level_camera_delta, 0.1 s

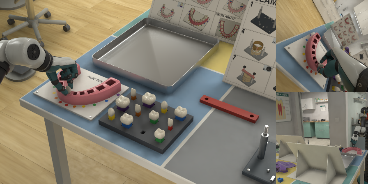R -236 826 1115, 27 96 -8, 42 -4 91, 7, tips 15 32 124, 16 62 125, 7 45 63, -10 43 56, -22 42 51. Base. Camera 884, -1 60 80, 100 2 0

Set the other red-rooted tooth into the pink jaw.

R500500500500500500501t500500500i500500500m500499504r500497504l500499503
